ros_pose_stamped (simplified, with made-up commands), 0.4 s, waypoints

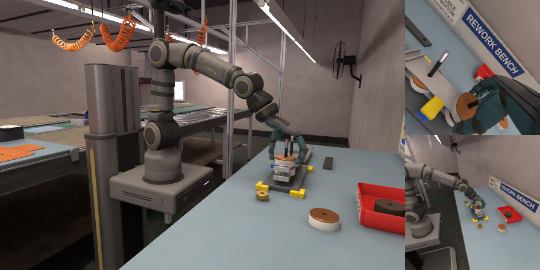R 482 -25 75, 0 0 -100, 100 0 0, 54, tips 12 3 104, 18 70 106, 3 69 106. Base. Camera 582 -698 258, -45 87 -19, 89 46 0
pose: {position: {x: 0.4822, y: -0.0249, z: 0.0747}, orientation: {x: -0.707, y: -0.707, z: -0.003, w: 0.000}}
gripper: {position: 0.0545}
thumb: {thumb_x: 0.0124, thumb_y: 0.0027, thumb_z: 0.1043}
index: {index_x: 0.0179, index_y: 0.0705, index_z: 0.1057}
middle: {middle_x: 0.0030, middle_y: 0.0691, middle_z: 0.1058}
base: {forward: 0.0000, left: 0.0000, turn_left: 0.000}

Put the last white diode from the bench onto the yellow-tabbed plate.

pose: {position: {x: 0.4838, y: -0.0261, z: 0.1433}, orientation: {x: -0.707, y: -0.707, z: -0.003, w: 0.000}}
gripper: {position: 0.0680}
thumb: {thumb_x: 0.0124, thumb_y: -0.0013, thumb_z: 0.1043}
index: {index_x: 0.0176, index_y: 0.0788, index_z: 0.1048}
middle: {middle_x: 0.0031, middle_y: 0.0794, middle_z: 0.1057}
